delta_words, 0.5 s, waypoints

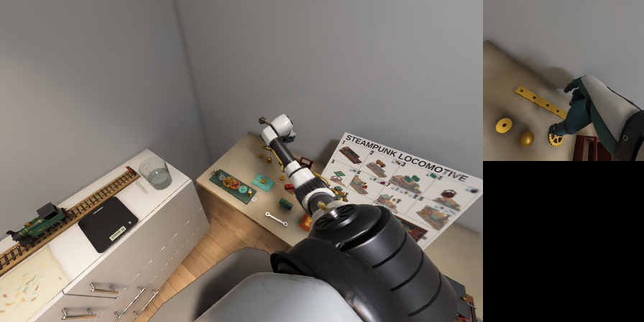R 212 598 651, 0 100 0, 55 0 83, 56, tips 15 -2 124, 15 95 125, 7 43 74, -10 40 66, -21 39 59. Base. Head -34 48. Camera 676, 0 75 67, 100 0 0

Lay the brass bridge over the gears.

R right 8 down 15 away 1 tipaway 0 close 30t501521482i501476482m500500500r500500499l500500500 B500500500 E502500
